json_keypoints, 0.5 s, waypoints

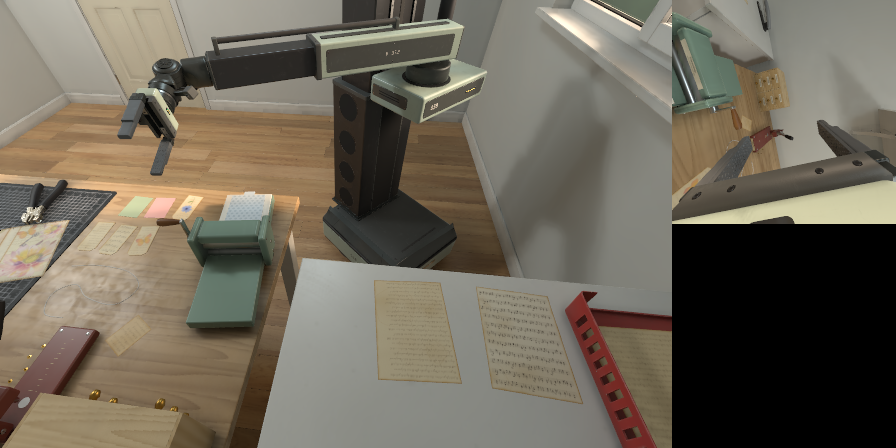R -6 -887 1036, 77 -59 -26, 21 -15 97, 110. Camera 701 -901 1417, -54 42 -74, 62 79 -1
{"arm": {"points": [-98.1, -816.5, 1067.0, -19.6, -877.1, 973.3, 7.7, -896.6, 1098.9]}}

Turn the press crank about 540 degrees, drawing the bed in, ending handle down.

{"arm": {"points": [-94.7, -817.4, 941.9, -15.2, -878.7, 849.4, 10.8, -897.3, 975.5]}}
